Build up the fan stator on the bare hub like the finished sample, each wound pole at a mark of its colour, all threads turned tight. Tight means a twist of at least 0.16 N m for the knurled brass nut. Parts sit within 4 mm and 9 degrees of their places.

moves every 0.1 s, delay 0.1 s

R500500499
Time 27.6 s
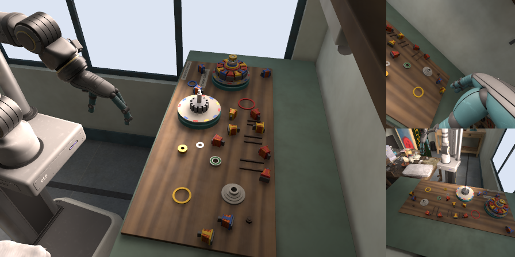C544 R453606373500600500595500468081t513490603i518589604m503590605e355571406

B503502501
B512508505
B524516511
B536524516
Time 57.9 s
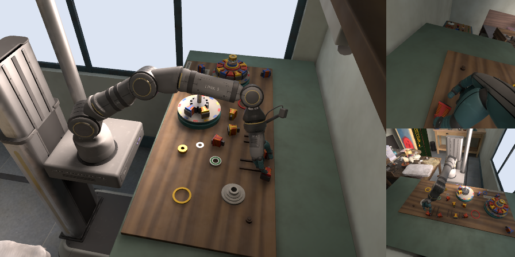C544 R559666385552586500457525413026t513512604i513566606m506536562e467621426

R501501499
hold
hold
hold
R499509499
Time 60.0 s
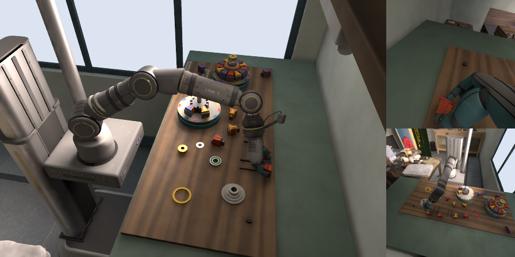C544 R559670387551586500459525412017t513518604i513558605m506536556e466620427

R469486559494457513500
R468488561495454512500
R468489562497452511500t501516496m500501499
R468490562499451509500
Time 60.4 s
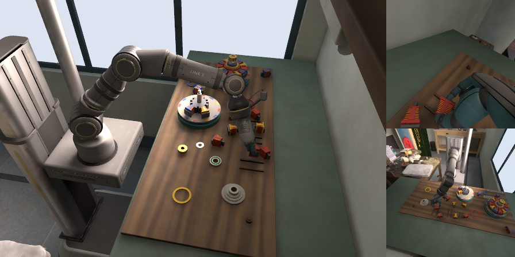C544 R549665404537592513497515401017t513518604i513558605m506536554e453606432

R468490562502451507500
R468490562505452505500
R468489562507452504500
R468489562509452502500
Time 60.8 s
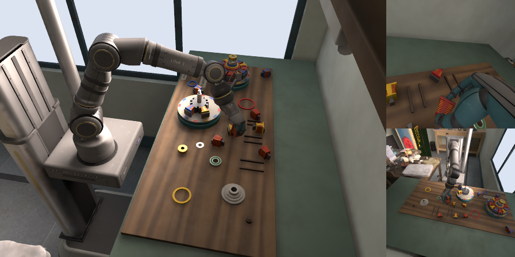C544 R539662425517594528547517413017t513518604i513558605m506537553e439597431

R468490561511452500500
R470490559514455498500
R472491555515458497500
R479495544513468497500
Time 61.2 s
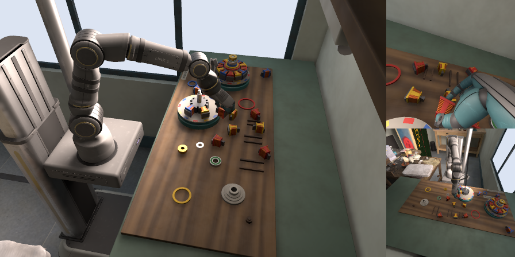C544 R528659445498591541583524451017t513518604i513558605m506537553e429594428

R485500531510477498500
hold
R497501507504494499500
hold
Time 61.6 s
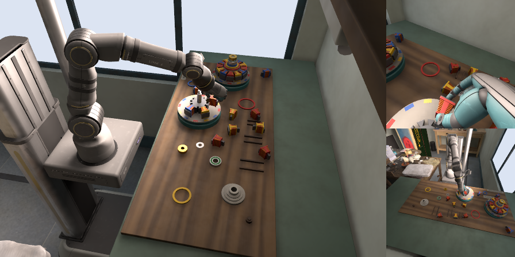C544 R521659457487586549595526481017t513518604i513558605m506537553e427593427

hold
hold
hold
R501500499
R502501498499501500500t503515497i502484496
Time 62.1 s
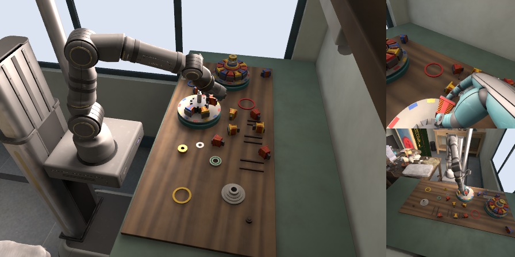C544 R521659458486585550595525483017t513518604i513558605m506537553e426593427

R502503498499502500500
R501504498
R500506499
R500506499
